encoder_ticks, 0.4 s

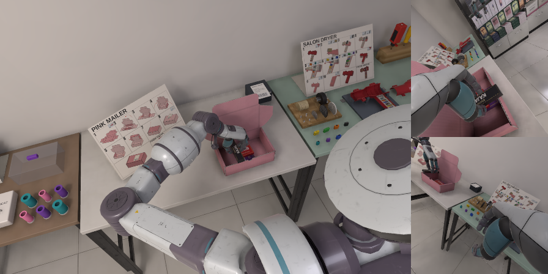R joints 86 121 -91 121 122 -35 -33, 357 -583 1063, 3 19 -98, 96 26 8, 41, tips 21 27 154, 30 89 155, 5 89 154. L joints 84 46 -80 103 96 -57 -40, 640 73 987, 6 0 -100, -3 100 0, 28, tips 22 -34 153, 30 -82 154, 6 -83 155. Torso joints 535. Base. Camera -107 327 2029, 63 -11 -77, -29 -95 -11
3026,3424,1012,3425,3431,1646,1676,41,21,27,154,30,89,155,5,89,154,3004,2575,1142,3220,3135,1402,1592,28,22,-34,153,30,-82,154,6,-83,155,535,0,0,2048

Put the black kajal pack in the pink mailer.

3026,3425,1011,3426,3432,1646,1675,41,21,28,154,30,89,154,6,89,154,3008,2494,1135,3168,3099,1408,1624,13,22,-43,151,30,-76,153,6,-81,154,535,0,0,2048
